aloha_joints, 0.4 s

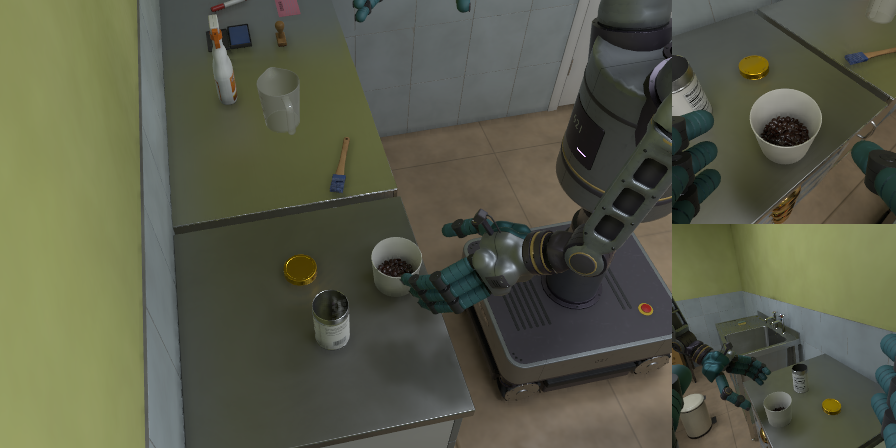R joints 41 21 11 126 72 71 -58, 601 -155 480, 43 90 -7, 90 -43 -10, 202, tips 0 -119 232, 37 116 235, 0 116 235, -37 116 235. L joints 29 39 -12 122 95 44 -80, 651 314 144, 61 -51 -60, -63 -77 2, 150, tips 0 91 232, 37 -88 235, 0 -88 235, -37 -88 235. Torso joints 273. Camera 1000 1107 1321, -10 -62 -78, -98 20 -3
[0.507, 0.677, -0.217, 2.122, 1.658, 0.774, -1.401, 0.74, 0.000, 0.091, 0.232, 0.037, -0.088, 0.235, 0.000, -0.088, 0.235, -0.037, -0.088, 0.235, 0.711, 0.370, 0.184, 2.194, 1.262, 1.231, -1.006, 1.00, 0.000, -0.119, 0.232, 0.037, 0.116, 0.235, 0.000, 0.116, 0.235, -0.037, 0.116, 0.235, 0.273]

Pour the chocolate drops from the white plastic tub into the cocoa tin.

[0.478, 0.680, -0.219, 2.111, 1.655, 0.727, -1.393, 0.75, 0.000, 0.090, 0.233, 0.037, -0.088, 0.235, 0.000, -0.088, 0.235, -0.037, -0.088, 0.235, 0.712, 0.372, 0.184, 2.192, 1.260, 1.234, -1.005, 1.00, 0.000, -0.119, 0.232, 0.037, 0.116, 0.235, 0.000, 0.116, 0.235, -0.037, 0.116, 0.235, 0.273]
